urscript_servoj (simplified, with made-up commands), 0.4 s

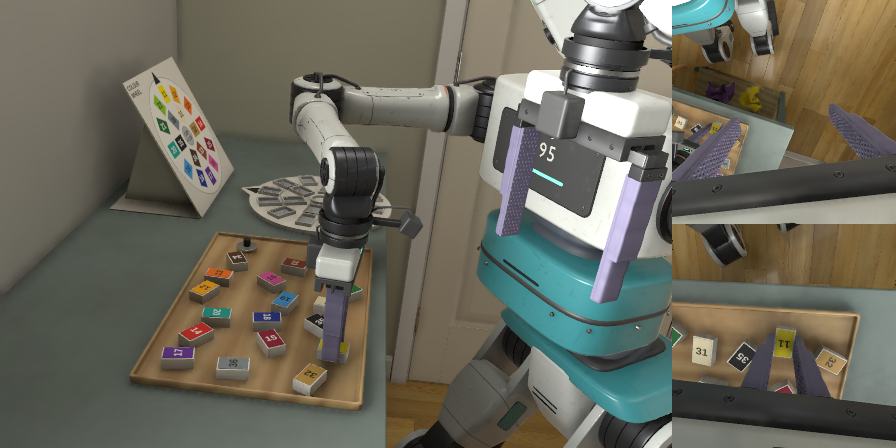R joints 90 19 -92 99 -90 88 -66, 423 -30 27, 0 0 -100, 56 83 0, 26. L joints 141 52 -99 113 -49 106 -115, 320 222 285, 0 0 -100, 0 100 0, 128. Torso joints 269. Base. Camera 760 633 551, -40 -82 -41, -91 40 8
right: servoj([1.5734, 0.3293, -1.5980, 1.7238, -1.5745, 1.5421, -1.1547])
right: rq_move(203)
left: servoj([2.4536, 0.9102, -1.7334, 1.9788, -0.8523, 1.8420, -2.0147])
left: rq_move(0)
set_torso([0.269])
set_base([0.000, 0.000, 0.0000])

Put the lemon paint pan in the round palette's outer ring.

right: servoj([1.6138, 0.3368, -1.5636, 1.7289, -1.5294, 1.5832, -1.1566])
right: rq_move(211)
